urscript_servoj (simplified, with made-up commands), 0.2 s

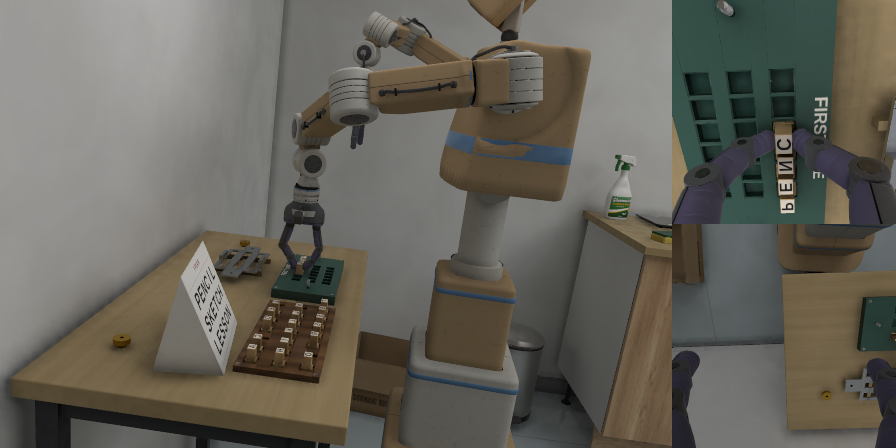R joints 119 28 -101 112 -83 25 83, 354 -206 307, 0 0 -100, 0 100 0, 126, tips 0 -74 146, 0 74 147. L joints 80 8 -110 70 -67 -2 -22, 413 138 45, 0 0 -100, 100 8 0, 9, tips 0 13 147, 0 -13 147. Torso joints 638. Base. Camera 170 1370 443, 13 -96 -23, -98 -16 11
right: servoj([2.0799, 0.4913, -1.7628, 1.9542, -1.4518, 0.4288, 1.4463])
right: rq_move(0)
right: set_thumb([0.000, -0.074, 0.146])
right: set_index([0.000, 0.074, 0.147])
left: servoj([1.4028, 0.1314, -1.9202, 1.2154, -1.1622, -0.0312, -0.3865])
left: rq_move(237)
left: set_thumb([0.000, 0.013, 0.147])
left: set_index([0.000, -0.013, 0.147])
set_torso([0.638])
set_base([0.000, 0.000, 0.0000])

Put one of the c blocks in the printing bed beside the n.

left: servoj([1.3957, 0.1269, -1.9247, 1.2029, -1.1543, -0.0323, -0.3928])
left: rq_move(255)
left: set_thumb([0.000, 0.009, 0.145])
left: set_index([0.000, -0.006, 0.145])
set_base([0.000, 0.000, 0.0003])
